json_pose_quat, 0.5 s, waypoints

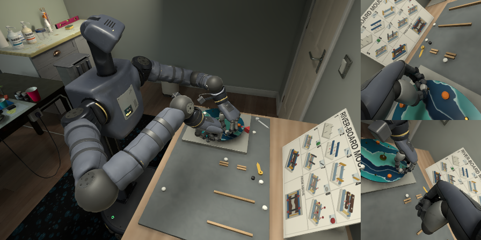R 506 -82 185, 0 0 -100, 76 64 0, 0, tips 21 44 80, 17 48 124, 6 44 75, -10 40 66, -23 39 60. L 557 96 89, 0 0 -100, -87 50 0, 8, tips 15 -36 124, 24 -59 124, 6 -59 124, -10 -42 57, -22 -42 51. Base. Camera 609 -623 742, -28 72 -64, 95 32 -5
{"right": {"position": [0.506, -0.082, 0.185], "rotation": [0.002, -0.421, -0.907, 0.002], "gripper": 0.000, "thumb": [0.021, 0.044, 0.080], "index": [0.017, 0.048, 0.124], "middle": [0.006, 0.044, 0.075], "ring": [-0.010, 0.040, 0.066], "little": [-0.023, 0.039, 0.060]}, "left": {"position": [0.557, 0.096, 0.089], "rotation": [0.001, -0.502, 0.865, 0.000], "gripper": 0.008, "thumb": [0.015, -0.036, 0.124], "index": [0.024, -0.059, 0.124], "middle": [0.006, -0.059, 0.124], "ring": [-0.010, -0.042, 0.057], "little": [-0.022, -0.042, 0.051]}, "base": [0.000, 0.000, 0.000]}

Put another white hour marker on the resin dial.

{"right": {"rotation": [0.000, -0.421, -0.907, -0.002], "index": [0.017, 0.047, 0.124], "little": [-0.022, 0.039, 0.060]}, "left": {"position": [0.556, 0.094, 0.072], "gripper": 0.000, "thumb": [0.017, -0.050, 0.119], "index": [0.022, -0.053, 0.122], "middle": [0.006, -0.053, 0.122], "ring": [-0.011, -0.042, 0.057], "little": [-0.021, -0.042, 0.051]}, "base": [0.000, 0.000, 0.001]}
